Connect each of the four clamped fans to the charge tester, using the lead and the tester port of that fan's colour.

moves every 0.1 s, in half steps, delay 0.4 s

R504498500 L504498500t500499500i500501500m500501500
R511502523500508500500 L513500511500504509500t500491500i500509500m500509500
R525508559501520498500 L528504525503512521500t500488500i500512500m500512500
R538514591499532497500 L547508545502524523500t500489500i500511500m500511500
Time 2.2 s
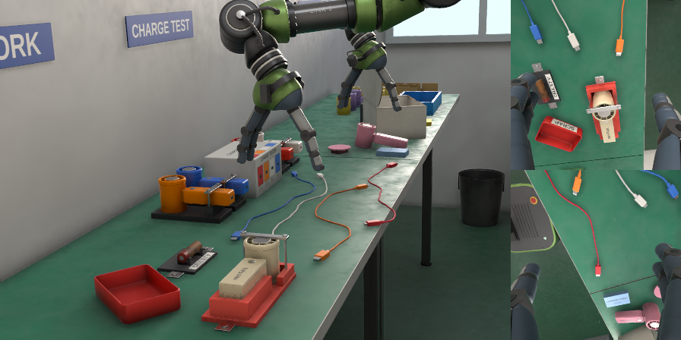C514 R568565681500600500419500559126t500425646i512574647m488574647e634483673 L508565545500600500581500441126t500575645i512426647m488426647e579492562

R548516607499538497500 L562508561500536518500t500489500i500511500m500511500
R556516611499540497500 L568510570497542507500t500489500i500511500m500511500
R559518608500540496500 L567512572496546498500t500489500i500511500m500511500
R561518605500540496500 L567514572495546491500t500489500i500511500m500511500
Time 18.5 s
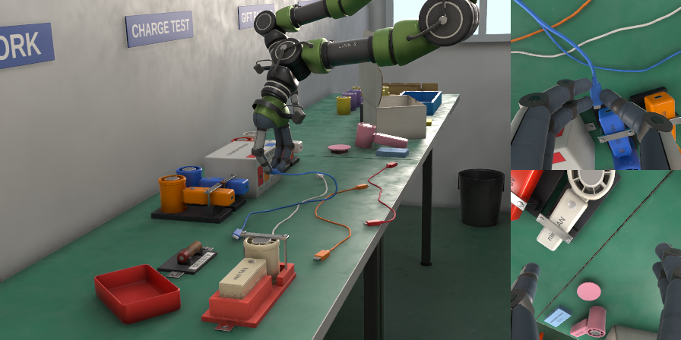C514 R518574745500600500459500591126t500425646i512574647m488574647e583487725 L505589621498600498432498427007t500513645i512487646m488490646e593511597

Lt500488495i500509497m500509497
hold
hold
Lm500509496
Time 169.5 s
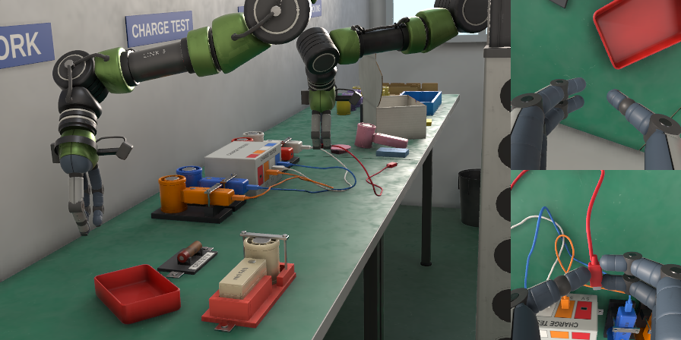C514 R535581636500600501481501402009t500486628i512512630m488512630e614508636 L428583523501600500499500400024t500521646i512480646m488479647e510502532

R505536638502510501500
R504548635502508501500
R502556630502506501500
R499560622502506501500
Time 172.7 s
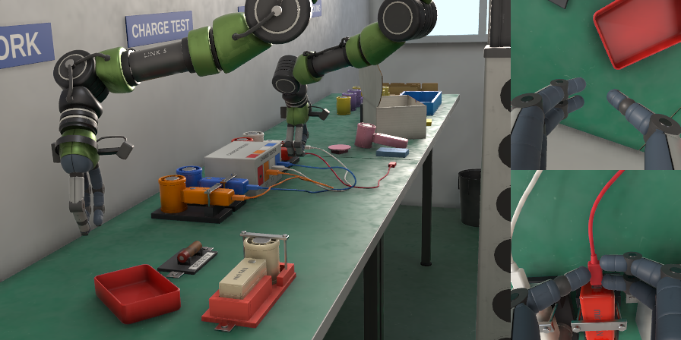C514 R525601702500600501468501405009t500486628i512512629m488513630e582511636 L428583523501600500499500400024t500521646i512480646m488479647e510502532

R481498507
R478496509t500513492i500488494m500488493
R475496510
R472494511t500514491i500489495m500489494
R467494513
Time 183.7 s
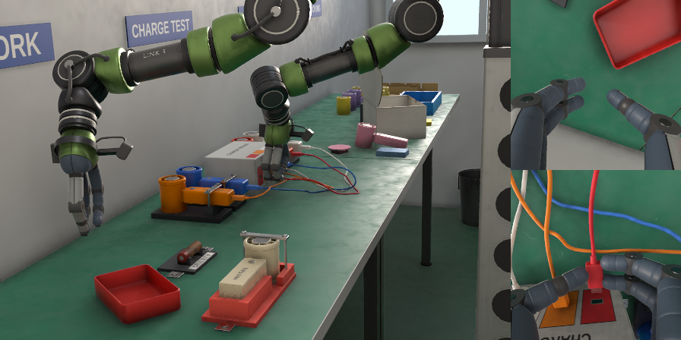C514 R509602646495600498466496406012t500484628i512513630m488513630e585512631 L427583523501600500499500400024t500521646i512480646m488479647e510502532

hold
R491498505496500498500
R484496510494500495500
R480496510494500495500
R482496509
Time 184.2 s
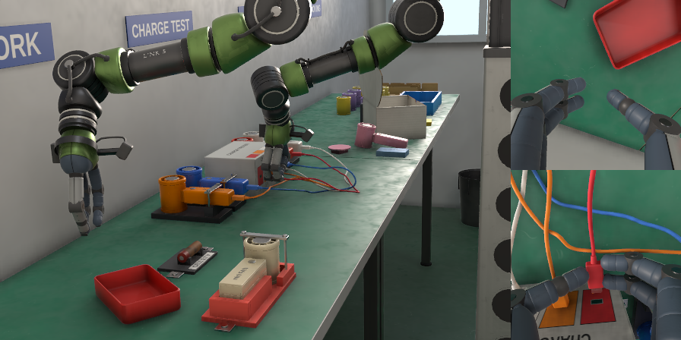C514 R509602646494600498466496406012t500485628i512513630m488513630e585512631 L427583523501600500499500400024t500521646i512480646m488479647e510502532

R488500506
R488498506
R489498504
R488498506
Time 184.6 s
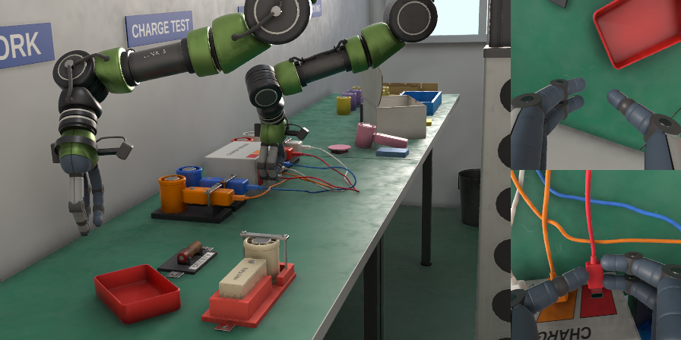C514 R506602647497600495466494406012t500485628i512513630m488513630e582512631 L428583523501600500499500400024t500521646i512480646m488479647e510502532

hold
hold
R492498503
hold
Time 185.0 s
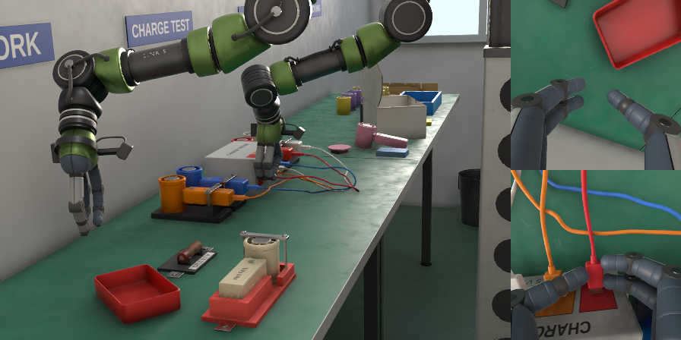C514 R505602648497600495466494406012t500485628i512513630m488513630e580511631 L428583523501600500499500400024t500521646i512480646m488479647e510502532

hold
R489496504t500510495i500491495m500491495
R484496506t500513493i500488494m500488494
R479496508t500514492
R476496508i500488494m500488493
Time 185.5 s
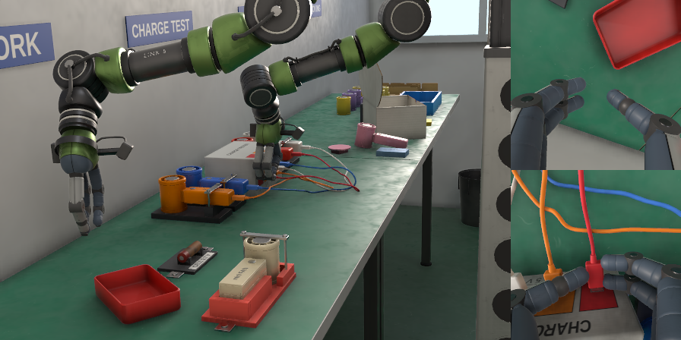C514 R504602648497600495466494406012t500485627i512513630m488513630e579511631 L428583523501600500499500400024t500521646i512480646m488479647e510502532

R473496509
R475496510
R471494510t500514491m500488494
R467494513
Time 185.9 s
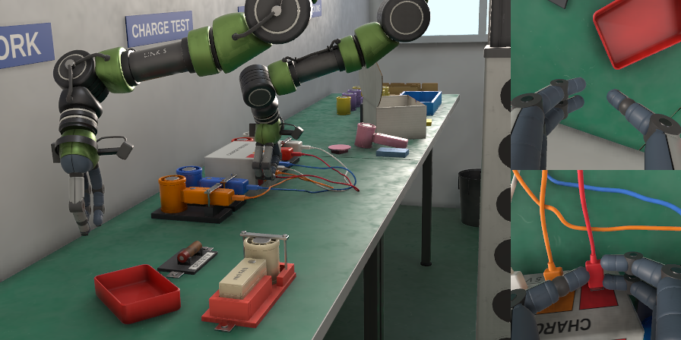C514 R504602649498600495466494406011t500485627i512513630m488513630e578511631 L428583523501600500499500400024t500521646i512480646m488479647e510502532

hold
hold
hold
R476496508t500510494i500491496m500491496
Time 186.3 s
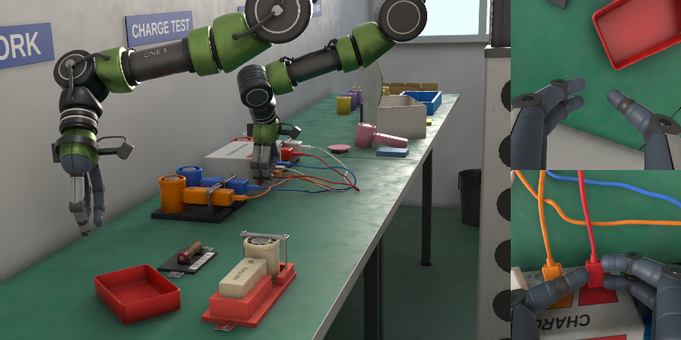C514 R503602649498600495466494406011t500485627i512513630m488513630e576511631 L428583523501600500499500400024t500521646i512480646m488479647e509502532

R484496506t500504498i500496499m500497499
R493498501t500499500i500501500m500501500
R501500498t500498500i500502500m500502500
R503500499t500497500i500503500m500503500
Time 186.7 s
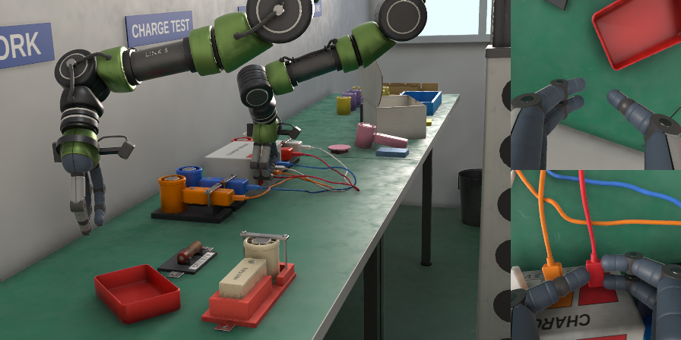C514 R503602649498600495466494406011t500486627i512514630m488513630e576511631 L428582523501600500499500400024t500521646i512480646m488479647e510502532

R504498497t500497500m500504500
R505496498i500502500
R509490495t500498500m500504501
R520474492
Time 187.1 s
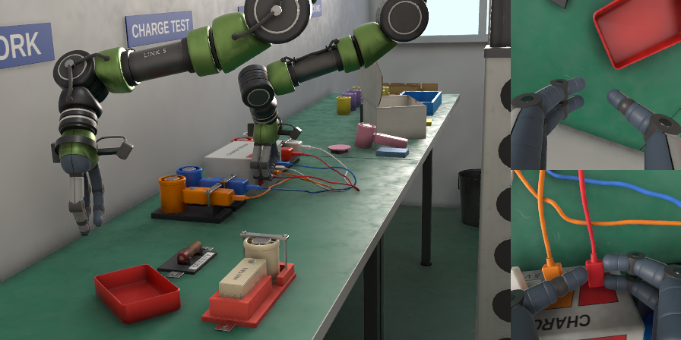C514 R503602649497600495466494406015t500483627i512516630m488514630e578511631 L427583523501600500499500400024t500521646i512480646m488479647e509502532

R532458489t500501500
R543444485t500500501i500502500m500502500
R551438482t500499501m500501500
R556438480t500498501
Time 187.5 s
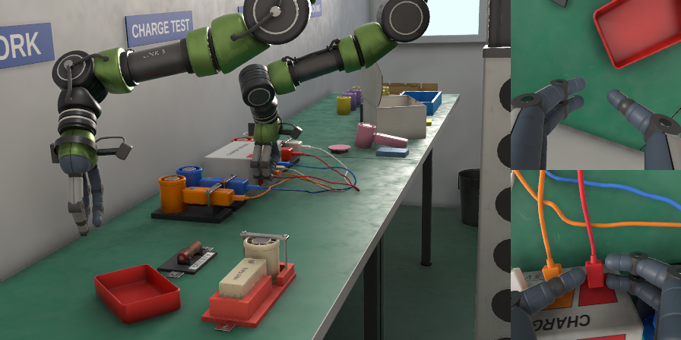C514 R503601649497600495466494406020t500481627i512518630m488518630e579511631 L427583523501600500499500400024t500521646i512480646m488479647e510502532

R559440479t500499501
R553448481t500499501
R544456486
R529472490
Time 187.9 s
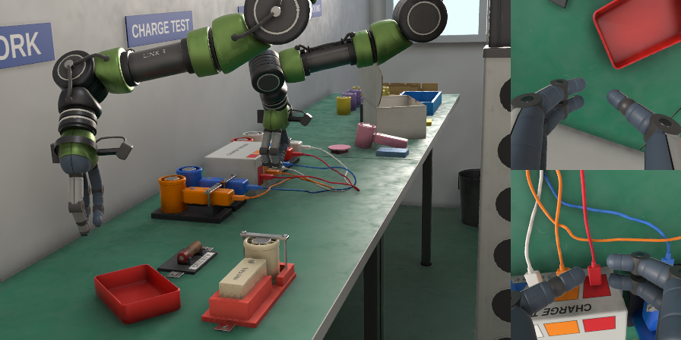C514 R510592646497600495466494406022t500480628i512519630m488520630e587512631 L428583523501600500499500400024t500521646i512480646m488479647e510502532

hold
hold
hold
hold
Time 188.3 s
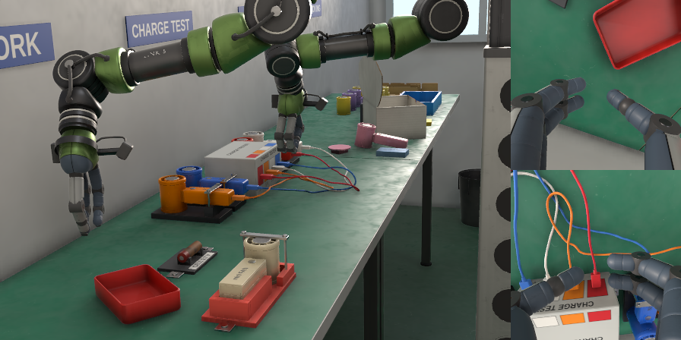C514 R518584643497600495466494406024t500479629i512520630m488520630e598511631 L428583523501600500499500400024t500521646i512480646m488479647e510502532

hold
hold
hold
hold
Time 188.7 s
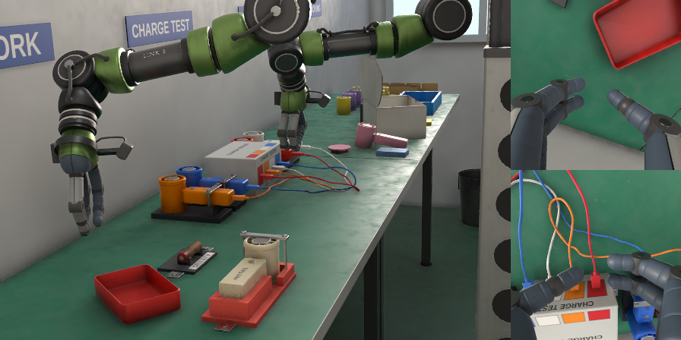C514 R519583643497600495466494406024t500479629i512520630m488520630e600511631 L427583523501600500499500400024t500521646i512480646m488479647e510502532

hold
hold
hold
hold
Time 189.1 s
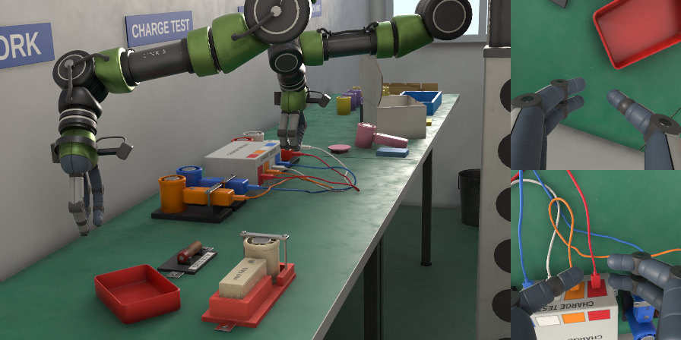C514 R519583643497600495466494406024t500479629i512520630m488520630e600511631 L428583523501600500499500400024t500521646i512480646m488479647e510502532

hold
hold
hold
hold
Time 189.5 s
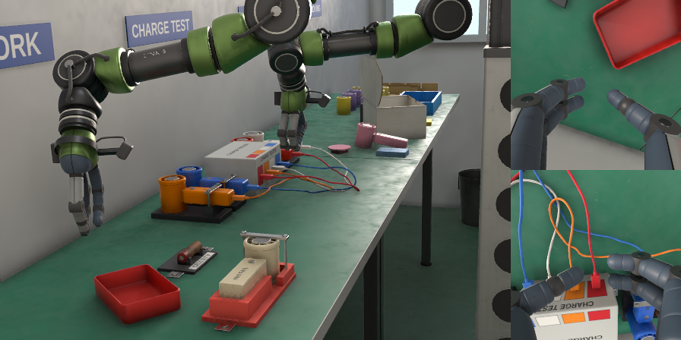C514 R519583643497600495466494406024t500479629i512520630m488520630e600511631 L428583523501600500499500400024t500521646i512480646m488479647e510502532

done
